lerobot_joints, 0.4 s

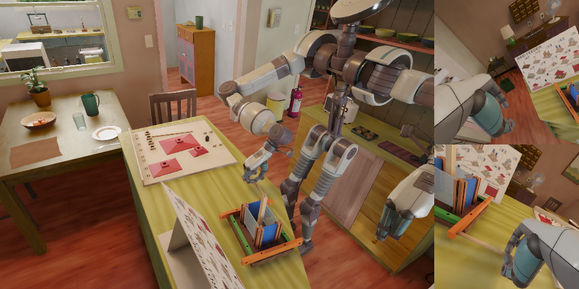R joints 73 22 -92 115 25 -97 105, 544 97 33, 1 6 -100, 98 -21 -1, 0, tips 24 47 133, 28 69 135, 8 51 80. L joints 110 93 -89 105 -103 66 -154, 580 632 347, 0 0 -100, -98 -20 0, 15, tips 21 -33 153, 23 -83 155, 8 -54 93. Torso joints 553. Base. Camera 1108 766 822, -40 -72 -56, -88 47 2
{"right_j1.pos": 72.8, "right_j2.pos": 21.6, "right_j3.pos": -92.1, "right_j4.pos": 114.9, "right_j5.pos": 25.3, "right_j6.pos": -96.9, "right_j7.pos": 105.0, "right_grip.pos": 0, "right_thumb_x.pos": 24.4, "right_thumb_y.pos": 46.9, "right_thumb_z.pos": 132.7, "right_index_x.pos": 27.9, "right_index_y.pos": 69.0, "right_index_z.pos": 135.2, "right_middle_x.pos": 7.9, "right_middle_y.pos": 50.7, "right_middle_z.pos": 79.6, "left_j1.pos": 109.8, "left_j2.pos": 92.8, "left_j3.pos": -88.8, "left_j4.pos": 105.3, "left_j5.pos": -103.3, "left_j6.pos": 66.4, "left_j7.pos": -153.7, "left_grip.pos": 13, "left_thumb_x.pos": 21.4, "left_thumb_y.pos": -33.0, "left_thumb_z.pos": 153.3, "left_index_x.pos": 23.1, "left_index_y.pos": -82.9, "left_index_z.pos": 155.0, "left_middle_x.pos": 8.2, "left_middle_y.pos": -53.9, "left_middle_z.pos": 93.1, "t1.pos": 553.0, "forward.pos": 0.0, "left.pos": 0.0, "turn_left.pos": 0.0}

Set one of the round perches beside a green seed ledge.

{"right_j1.pos": 73.4, "right_j2.pos": 16.3, "right_j3.pos": -92.3, "right_j4.pos": 110.4, "right_j5.pos": 26.0, "right_j6.pos": -97.5, "right_j7.pos": 105.7, "right_grip.pos": 0, "right_thumb_x.pos": 25.2, "right_thumb_y.pos": 51.0, "right_thumb_z.pos": 130.8, "right_index_x.pos": 28.9, "right_index_y.pos": 63.2, "right_index_z.pos": 131.9, "right_middle_x.pos": 7.9, "right_middle_y.pos": 50.7, "right_middle_z.pos": 79.7, "left_j1.pos": 109.9, "left_j2.pos": 92.8, "left_j3.pos": -88.7, "left_j4.pos": 105.4, "left_j5.pos": -103.3, "left_j6.pos": 66.4, "left_j7.pos": -153.7, "left_grip.pos": 12, "left_thumb_x.pos": 21.3, "left_thumb_y.pos": -33.4, "left_thumb_z.pos": 153.3, "left_index_x.pos": 22.8, "left_index_y.pos": -81.9, "left_index_z.pos": 154.9, "left_middle_x.pos": 8.1, "left_middle_y.pos": -54.0, "left_middle_z.pos": 93.3, "t1.pos": 552.9, "forward.pos": -0.1, "left.pos": 0.1, "turn_left.pos": 0.0}
